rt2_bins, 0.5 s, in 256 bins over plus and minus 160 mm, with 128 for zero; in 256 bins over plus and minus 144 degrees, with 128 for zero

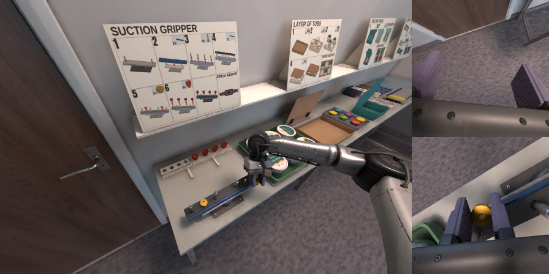R 424 -346 123, -44 13 -89, 28 96 0, 27. L 294 457 370, 62 -4 -79, -34 -91 -22, 94. Base. Head -24 42. Camera 237 -34 635, 68 -30 -67, -41 -91 0

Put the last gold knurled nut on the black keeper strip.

0 152 142 125 128 128 144 254 128 128 128 128 128 128 0 128 128 128 128 128
